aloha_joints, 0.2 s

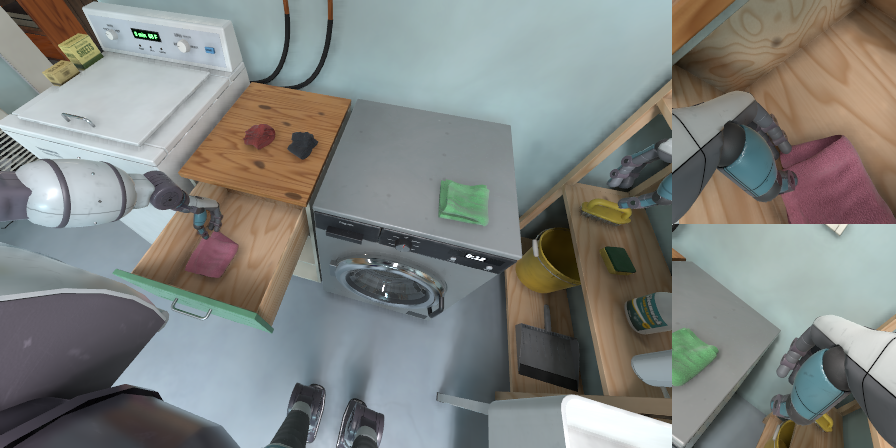R joints 22 61 4 118 57 -68 15, 630 -439 1081, 16 3 -99, 97 18 17, 27, tips 21 34 153, 30 82 154, 6 82 154. L joints 53 79 -82 92 67 -33 25, 454 587 689, -37 0 -93, -93 0 37, 27, tips 21 -35 153, 30 -81 154, 6 -82 154. Torso joints 532. Base. Head 17 58. Camera 139 20 1494, 50 15 -85, 30 -96 0
[0.918, 1.373, -1.436, 1.605, 1.175, -0.573, 0.432, 0.23, 0.021, -0.035, 0.153, 0.030, -0.081, 0.154, 0.006, -0.082, 0.154, 0.384, 1.064, 0.067, 2.067, 1.002, -1.179, 0.254, 0.22, 0.021, 0.034, 0.153, 0.030, 0.082, 0.154, 0.006, 0.082, 0.154, 0.532, 0.000, 0.000, 0.000, 0.300, 1.018]

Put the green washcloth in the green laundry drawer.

[0.918, 1.374, -1.436, 1.606, 1.177, -0.574, 0.431, 0.24, 0.021, -0.033, 0.153, 0.030, -0.083, 0.155, 0.006, -0.083, 0.154, 0.384, 1.064, 0.067, 2.067, 1.002, -1.179, 0.254, 0.22, 0.021, 0.035, 0.153, 0.030, 0.082, 0.154, 0.006, 0.081, 0.155, 0.532, 0.000, 0.000, 0.000, 0.298, 1.017]
